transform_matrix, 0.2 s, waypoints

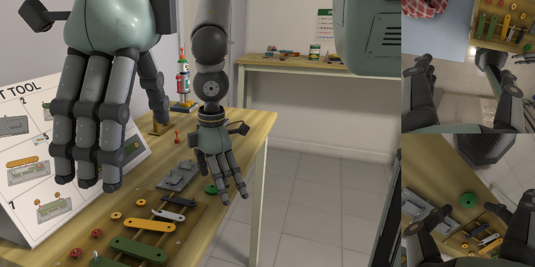R 364 82 882, -2 0 -100, -71 71 1, 58, tips 0 -39 137, 23 101 131, 0 37 138, -23 99 133. L 356 432 1147, 0 0 -100, 0 -100 0, 126, tips 0 76 145, 23 -74 147, 0 -74 147, -23 -74 147. Base. Camera 201 685 1269, 28 -88 -39, -96 -30 -1
right matrix: -0.709 -0.705 -0.015 0.364 -0.705 0.709 0.002 0.082 0.010 0.012 -1.000 0.882; gripper: 0.058; thumb: 0.000 -0.039 0.137; index: 0.023 0.101 0.131; middle: 0.000 0.037 0.138; ring: -0.023 0.099 0.133
left matrix: 1.000 0.000 -0.002 0.356 0.000 -1.000 -0.002 0.432 -0.002 0.002 -1.000 1.147; gripper: 0.126; thumb: 0.000 0.076 0.145; index: 0.023 -0.074 0.147; middle: 0.000 -0.074 0.147; ring: -0.023 -0.074 0.147
base: 0.000 0.000 0.000

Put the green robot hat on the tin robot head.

right matrix: -0.708 -0.706 -0.016 0.362 -0.706 0.708 0.001 0.084 0.011 0.012 -1.000 0.858; gripper: 0.033; thumb: 0.000 -0.028 0.129; index: 0.023 0.104 0.129; middle: 0.000 0.022 0.131; ring: -0.023 0.102 0.129
left matrix: 1.000 0.000 -0.001 0.356 0.000 -1.000 -0.001 0.432 -0.001 0.001 -1.000 1.147
